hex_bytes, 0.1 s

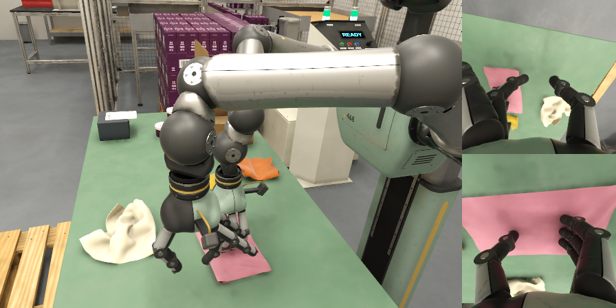R 12 564 630, 0 100 -1, 34 -1 -94, 69, tips 0 -44 145, 23 42 147, 0 42 147, -23 42 147. L -49 438 418, 1 100 0, -94 1 -34, 34, tips 0 27 145, 23 -103 129, 0 -25 146, -23 -103 129. Base. Camera 587, 2 48 88, 100 -4 0

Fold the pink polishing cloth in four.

80A7FF80D80080080074D800800800800800800800800800800800800800800800800800800B9F800800800800800800800800800800800800800800800
